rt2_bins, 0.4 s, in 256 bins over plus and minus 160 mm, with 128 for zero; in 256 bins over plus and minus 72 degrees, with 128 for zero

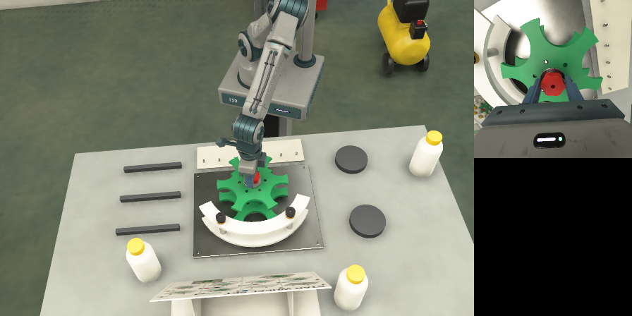R 563 148 126, 0 0 -100, -99 -12 0, 47. Base. Camera 1307 450 1259, -56 -26 -79, -34 94 -7

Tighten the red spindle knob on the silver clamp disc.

0 128 129 128 128 128 152 168 128 128 128
